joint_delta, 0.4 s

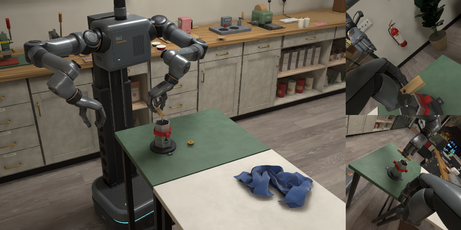R joints 40 92 -37 85 130 -79 -73, 520 -446 227, 0 0 -100, 25 97 0, 14, tips 17 31 123, 25 62 125, 6 62 124, -14 62 121. L joints 71 25 -57 86 96 -72 -38, 524 -130 193, -1 0 -100, 27 96 0, 17, tips 17 -29 124, 25 -62 125, 6 -62 125, -14 -42 56. Torso joints 749. Base. Camera 1707 -999 923, -69 56 -46, 63 77 -1

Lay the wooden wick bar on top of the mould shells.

R500500500500501500500500t500499500i500500500m500501500r500500500 L513466504408504492445485t502481494i499510497m500509497r500500500 B500500500
